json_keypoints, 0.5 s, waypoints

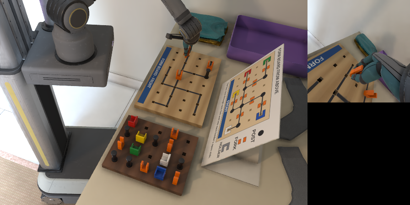R 488 158 849, 0 0 -100, 33 94 -1, 9, tips 12 28 105, 19 49 106, 4 51 105. Base. Camera 304 -762 1573, 4 65 -76, 100 0 6
{"arm": {"points": [488.1, 158.1, 968.8, 482.9, 143.7, 848.9, 492.8, 171.4, 848.7], "thumb": [12.3, 27.7, 104.6], "index": [18.5, 48.5, 105.9], "middle": [3.8, 51.0, 105.1]}, "base": [0.0, 0.0, 0.000]}

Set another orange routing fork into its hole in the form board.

{"arm": {"points": [491.6, 166.6, 935.7, 488.7, 157.0, 815.7, 495.4, 175.9, 815.7], "thumb": [14.8, 41.9, 100.3], "index": [17.2, 37.1, 101.5], "middle": [3.8, 47.9, 103.7]}, "base": [-0.1, 0.0, 0.000]}
